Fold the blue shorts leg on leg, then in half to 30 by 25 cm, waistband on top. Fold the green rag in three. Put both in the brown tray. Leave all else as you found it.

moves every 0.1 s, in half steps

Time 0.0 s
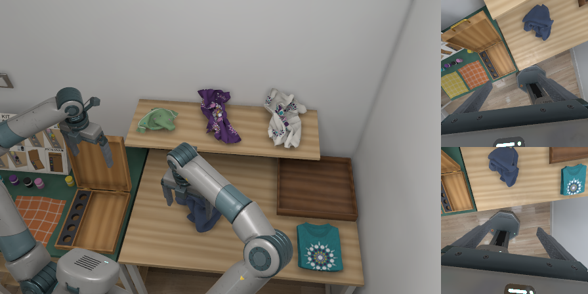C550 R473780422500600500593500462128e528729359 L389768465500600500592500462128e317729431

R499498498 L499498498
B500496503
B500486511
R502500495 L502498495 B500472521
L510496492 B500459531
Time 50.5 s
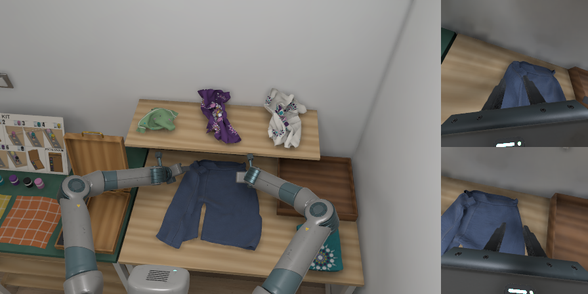C550 R529875521496582557600505500048e583792419 L453878535533571562588453507049e367795449

R497498466 L497496466 B513500500
R494498462e509492491 L496496462 B514500500
R494498462 L496498460 B515500500
R494498460 L494500460e483500494 B515500499
R496498458 L496500458e487500495 B516500499
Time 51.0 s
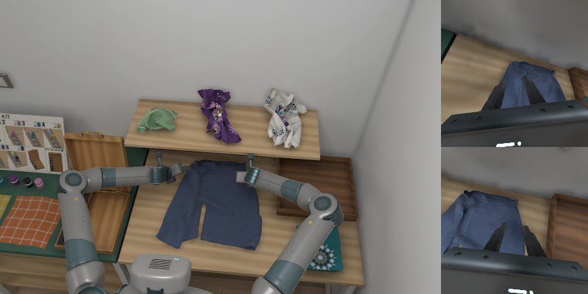C550 R529875522496582558600505500048e587790424 L454878536534571562588453506049e363795455

R496498456 L496498458e487500495 B516500500
R496498458 L496498460e487500495 B515500500
R494498460 L494498460 B514500500
R496498462 L496498462 B513500500
R497498466 L495496466 B512500500
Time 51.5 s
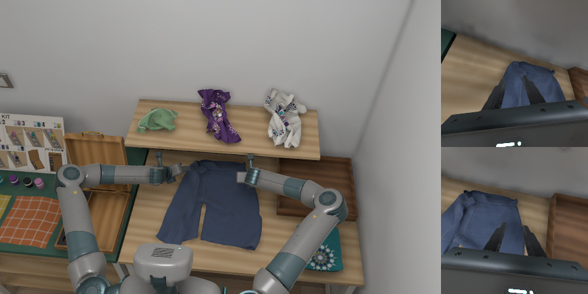C550 R529875521496582558600505500048e591790428 L454878535533571562588453506049e360795461

R495498472 L495498472 B511500500
R496498476 L498498474 B509500500
R496498480 L498500480 B506500500
L498498484 B504500500
R499496490
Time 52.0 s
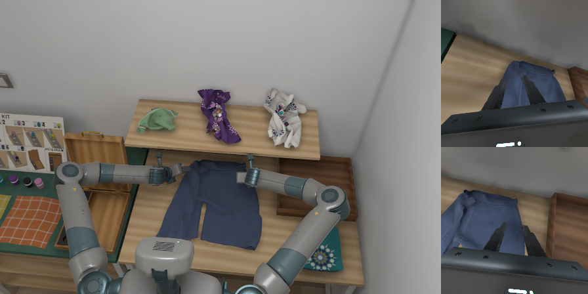C550 R529875521496582558600505500048e593790431 L454878535533571562588453506049e358795465

hold
R500498496
hold
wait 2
Le500512502
Le492532501
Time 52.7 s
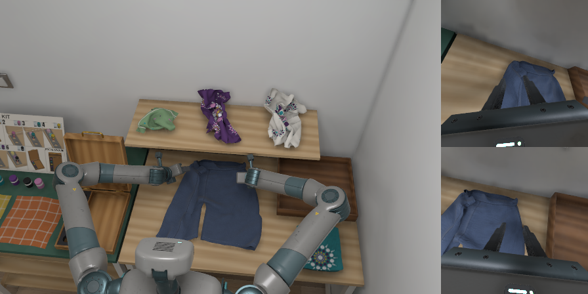C550 R529875521496582557600505500048e594790431 L454878535533571562588453506049e358796465

Le484556500
Le480572498
Le480576496
Le482578496
Le485582493
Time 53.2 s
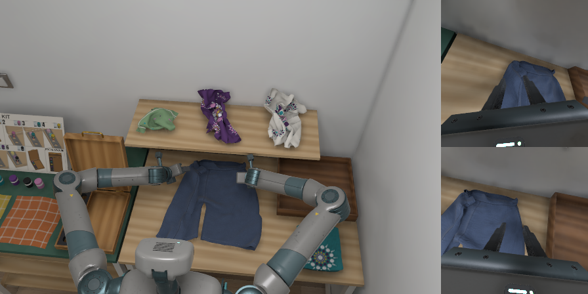C550 R529875521496582557600505500048e594790431 L453878535533571562588453506049e354809464

Le489580493
Le491582491
Le495578490
hold
Le500532496
